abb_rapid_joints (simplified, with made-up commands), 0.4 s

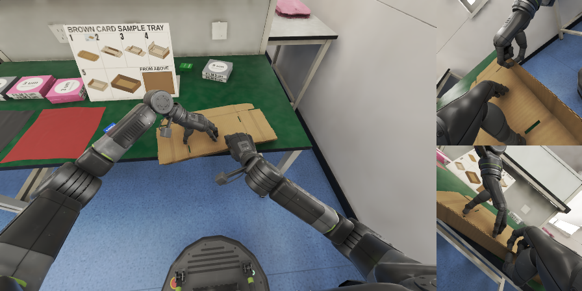R joints 24 31 -44 128 -11 -68 48, 479 -99 30, 45 7 -89, 88 15 45, 0, tips 19 40 105, 23 54 107, 7 43 67, -9 41 59, -21 41 54. L joints 64 20 -53 77 79 -74 -46, 539 14 15, 1 -3 -100, -4 100 -3, 96, tips 15 12 122, 21 -106 124, 4 -106 125, -13 -107 122, -28 -104 102. Torso joints 187. Base. Head -6 46. Camera 147 -9 529, 57 -7 -82, -10 -99 2
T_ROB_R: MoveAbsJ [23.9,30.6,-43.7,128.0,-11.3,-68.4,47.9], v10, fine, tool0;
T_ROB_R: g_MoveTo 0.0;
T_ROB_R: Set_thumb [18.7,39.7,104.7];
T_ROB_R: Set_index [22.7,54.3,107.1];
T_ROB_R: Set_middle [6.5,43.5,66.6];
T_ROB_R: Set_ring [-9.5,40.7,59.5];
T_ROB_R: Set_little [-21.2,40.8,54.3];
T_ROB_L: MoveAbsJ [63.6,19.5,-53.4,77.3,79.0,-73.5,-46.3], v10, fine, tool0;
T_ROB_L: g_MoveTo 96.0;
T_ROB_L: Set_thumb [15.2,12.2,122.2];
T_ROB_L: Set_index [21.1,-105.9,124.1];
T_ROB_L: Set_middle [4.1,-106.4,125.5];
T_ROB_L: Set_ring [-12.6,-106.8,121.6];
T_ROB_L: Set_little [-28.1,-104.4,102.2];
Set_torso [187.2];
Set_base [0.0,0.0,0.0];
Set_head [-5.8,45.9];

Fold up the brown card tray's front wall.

T_ROB_R: MoveAbsJ [24.1,30.5,-43.8,127.9,-11.1,-68.4,47.7], v10, fine, tool0;
T_ROB_R: Set_thumb [19.1,50.9,98.8];
T_ROB_R: Set_index [21.2,43.3,100.2];
T_ROB_R: Set_middle [6.5,44.5,63.2];
T_ROB_R: Set_ring [-10.0,43.6,55.5];
T_ROB_R: Set_little [-21.4,41.7,51.4];
T_ROB_L: MoveAbsJ [62.9,19.3,-53.9,76.4,78.8,-73.4,-47.0], v30, fine, tool0;
T_ROB_L: g_MoveTo 88.1;
T_ROB_L: Set_thumb [15.2,8.3,123.3];
T_ROB_L: Set_index [21.1,-105.7,124.2];
T_ROB_L: Set_middle [5.2,-101.4,127.2];
T_ROB_L: Set_ring [-12.5,-106.9,121.5];
Set_base [-0.1,0.0,0.0];
Set_head [-5.9,45.9];
